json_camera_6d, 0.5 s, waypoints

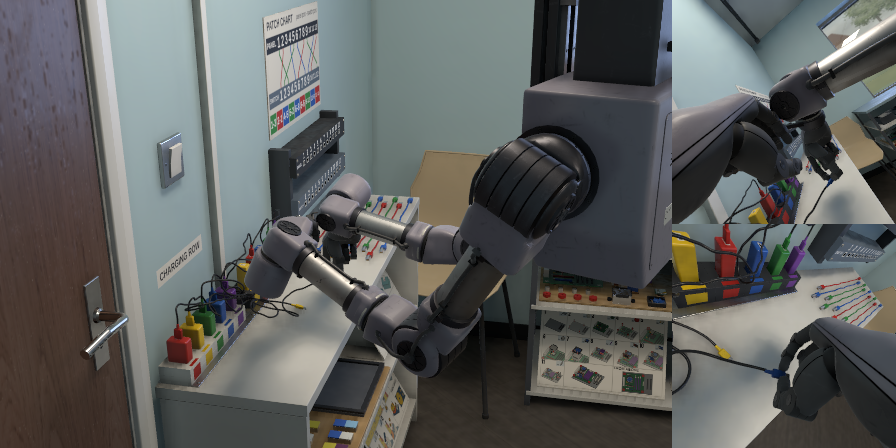R -2 120 1800, 4 99 16, -21 -15 97, 1, tips 15 34 108, 22 55 110, 5 45 64, -12 42 57, -27 39 53. L -50 47 1631, 22 31 92, -9 95 -30, 23, tips 20 -28 124, 22 -66 125, 5 -66 125, -11 -32 67, -26 -32 61. Base. Camera 785, -3 -94 -34
{"right": {"position": [-0.002, 0.120, 1.800], "rotation": [-0.976, 0.076, -0.205, -0.215, -0.145, 0.966], "gripper": 0.001, "thumb": [0.015, 0.034, 0.108], "index": [0.022, 0.055, 0.110], "middle": [0.005, 0.045, 0.064], "ring": [-0.012, 0.042, 0.057], "little": [-0.027, 0.039, 0.053]}, "left": {"position": [-0.050, 0.047, 1.631], "rotation": [0.972, 0.013, -0.236, -0.086, 0.950, -0.302], "gripper": 0.023, "thumb": [0.020, -0.028, 0.124], "index": [0.022, -0.066, 0.125], "middle": [0.005, -0.066, 0.125], "ring": [-0.011, -0.032, 0.067], "little": [-0.026, -0.032, 0.061]}, "base": [0.000, 0.000, 0.000]}

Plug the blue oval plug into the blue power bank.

{"right": {"position": [-0.003, 0.120, 1.799], "rotation": [-0.976, 0.073, -0.206, -0.215, -0.144, 0.966], "gripper": 0.000, "thumb": [0.016, 0.037, 0.107], "index": [0.022, 0.051, 0.108], "middle": [0.005, 0.045, 0.064], "ring": [-0.011, 0.041, 0.058], "little": [-0.027, 0.039, 0.053]}, "left": {"position": [-0.051, 0.047, 1.631], "rotation": [0.972, 0.013, -0.235, -0.086, 0.949, -0.303], "gripper": 0.023, "thumb": [0.020, -0.028, 0.125], "index": [0.022, -0.066, 0.125], "middle": [0.005, -0.067, 0.125], "ring": [-0.011, -0.033, 0.067], "little": [-0.026, -0.033, 0.060]}, "base": [0.005, -0.081, 0.048]}
